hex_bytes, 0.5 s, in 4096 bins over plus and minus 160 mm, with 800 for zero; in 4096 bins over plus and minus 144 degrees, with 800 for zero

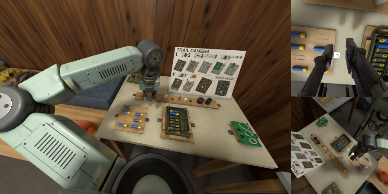R 20 370 350, 3 99 12, 100 -2 -6, 25. Base. Camera 489, 0 71 70, 100 0 0

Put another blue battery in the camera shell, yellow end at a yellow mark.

8F62F097382F7C74A1CBB800800800
